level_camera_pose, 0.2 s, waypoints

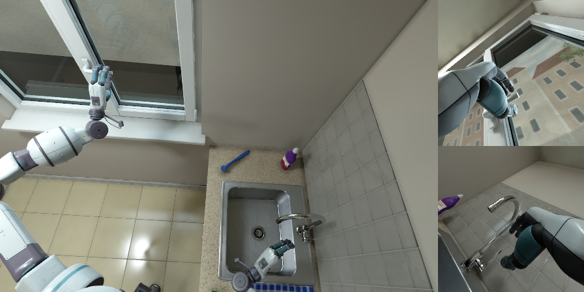R 395 1193 106, 86 40 32, 25 -87 43, 70, tips 22 13 154, 30 104 154, 5 103 155. L -449 813 792, 5 0 100, -1 100 0, 35, tips 22 -30 154, 30 -86 155, 6 -86 154. Camera 1541, 6 88 48, 100 -7 0
R599798277586540532525413543070t500500500i500500500m500500500 L388703448505500600499600500035t500500500i500500500m500500500

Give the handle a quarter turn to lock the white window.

hold
